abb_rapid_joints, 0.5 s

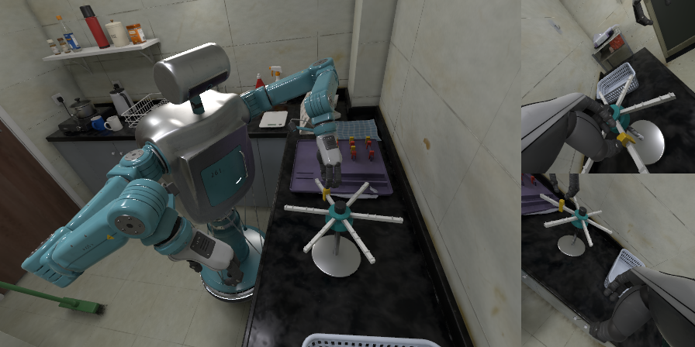R joints 101 61 -60 102 93 -97 13, 490 -309 312, -24 -9 -97, 84 47 -26, 52, tips 15 14 124, 21 80 125, 4 80 125. L joints 123 44 -99 113 84 -56 39, 524 98 274, 2 -5 -100, -80 59 -5, 23, tips 15 -28 124, 24 -65 125, 6 -65 125. Torso joints 225. Base. Camera 782 -398 766, -58 53 -62, 75 65 -14
T_ROB_R: MoveAbsJ [100.9,61.5,-59.6,101.8,93.4,-97.3,12.7], vmax, fine, tool0;
T_ROB_R: g_MoveTo 51.8;
T_ROB_R: Set_thumb [15.0,13.5,124.1];
T_ROB_R: Set_index [21.1,80.2,125.3];
T_ROB_R: Set_middle [4.1,80.4,124.9];
T_ROB_L: MoveAbsJ [123.0,43.9,-99.1,113.2,83.9,-55.8,39.1], vmax, fine, tool0;
T_ROB_L: g_MoveTo 22.6;
T_ROB_L: Set_thumb [15.4,-27.8,124.3];
T_ROB_L: Set_index [24.1,-65.3,125.2];
T_ROB_L: Set_middle [6.4,-65.5,125.4];
Set_torso [225.3];
Set_base [0.0,0.0,0.0];

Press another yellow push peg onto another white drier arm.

T_ROB_R: MoveAbsJ [100.7,61.6,-59.7,101.9,93.3,-97.1,12.6], vmax, fine, tool0;
T_ROB_R: g_MoveTo 51.9;
T_ROB_R: Set_thumb [14.8,13.7,124.0];
T_ROB_R: Set_index [21.1,79.9,125.0];
T_ROB_R: Set_middle [4.1,80.5,124.8];
T_ROB_L: MoveAbsJ [126.6,67.9,-95.9,120.9,98.9,-61.8,14.8], vmax, fine, tool0;
T_ROB_L: g_MoveTo 22.9;
T_ROB_L: Set_thumb [15.5,-27.5,124.3];
T_ROB_L: Set_index [24.0,-65.2,125.3];
T_ROB_L: Set_middle [6.3,-65.6,125.4];
Set_torso [226.4];
